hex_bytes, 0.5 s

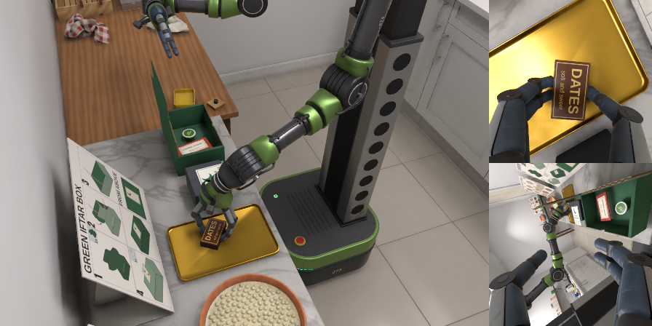R -231 717 1216, 37 44 -82, 1 88 47, 71, tips 0 -45 145, 12 44 146, -12 43 146. L -82 990 705, -9 94 -33, -96 0 26, 45, tips 0 31 145, 12 -31 147, -12 -31 147. Base. Camera 1837, 0 72 70, 100 0 0

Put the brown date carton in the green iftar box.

8008008008008008006E280080080080080080080080080084985046C76E80099DC368008008008008157FC8008157FC800800800
